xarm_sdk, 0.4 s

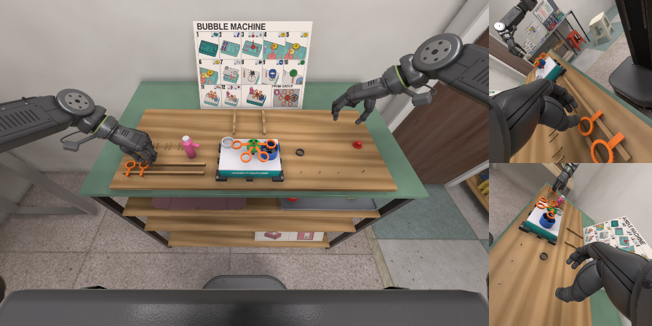R 538 -287 161, 0 1 -100, 37 93 1, 46, tips 13 10 104, 20 69 105, 5 69 106, -8 34 56, -18 34 49. L 462 295 63, -1 -6 -100, 13 99 -6, 12, tips 13 -27 104, 20 -52 105, 5 -52 106, -9 -34 55, -18 -33 50. Base. Head 0 54. Camera 127 0 523, 58 0 -82, 0 -100 0
right.set_servo_cartesian([538.2, -286.9, 160.7, 179.7, -0.1, 158.4])
right.set_gripper_position(484)
right.move_thumb(12.6, 10.2, 104.5)
right.move_index(20.1, 68.7, 105.3)
right.move_middle(4.9, 68.5, 105.6)
right.move_ring(-8.4, 33.5, 55.6)
right.move_little(-18.5, 33.6, 49.1)
left.set_servo_cartesian([462.0, 294.8, 63.5, -176.3, 0.2, 172.5])
left.set_gripper_position(131)
left.move_thumb(12.6, -27.1, 104.5)
left.move_index(19.9, -51.9, 105.3)
left.move_middle(5.4, -52.4, 105.7)
left.move_ring(-8.5, -33.7, 55.2)
left.move_little(-18.2, -33.2, 49.5)
base.move(0.0, 0.0, 0.0)
head.move(0.1, 54.5)

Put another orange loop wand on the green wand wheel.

right.set_servo_cartesian([537.9, -286.9, 160.8, 179.6, -0.1, 158.4])
right.set_gripper_position(487)
right.move_thumb(12.8, 10.2, 104.5)
right.move_index(20.1, 68.9, 105.3)
right.move_middle(4.9, 68.4, 105.6)
right.move_ring(-8.5, 33.4, 55.6)
right.move_little(-18.3, 33.6, 49.1)
left.set_servo_cartesian([461.2, 301.1, 59.1, -176.7, 0.1, 169.9])
left.set_gripper_position(133)
left.move_thumb(12.7, -27.2, 104.5)
left.move_index(19.9, -51.1, 105.9)
left.move_ring(-8.5, -33.7, 55.3)
left.move_little(-17.9, -33.0, 49.0)
base.move(0.2, 0.1, 0.0)
